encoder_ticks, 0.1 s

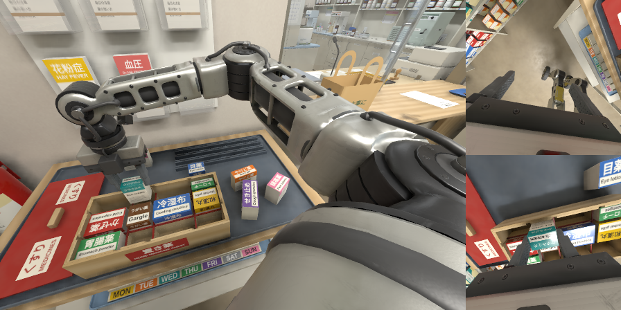R joints 98 25 -100 90 -83 84 -87, 472 -86 135, 0 0 -100, -50 -87 0, 51. L joints -2 87 19 131 99 -105 52, 289 350 196, 0 0 -100, 17 -99 0, 110. Torso joints 384. Base. Head -46 41. Camera 99 -61 466, 53 -55 -65, -72 -69 0
3163,2338,913,3068,1106,3003,1060,51,2029,3042,2259,3539,3177,859,2636,110,384,0,0,2048,1524,2511

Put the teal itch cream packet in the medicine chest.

3126,2336,896,3064,1074,2969,1061,48,2029,3044,2258,3539,3178,860,2636,110,384,0,0,2048,1524,2511
